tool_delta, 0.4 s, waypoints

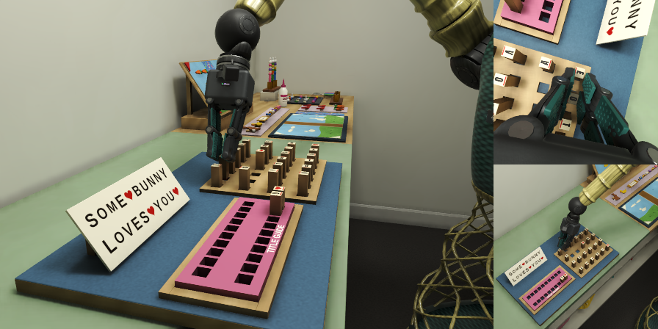R -45 183 672, -12 90 -41, -96 0 27, 15. Camera 1036, 0 30 95, 100 -1 0

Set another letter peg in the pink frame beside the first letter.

R562470459500500500493
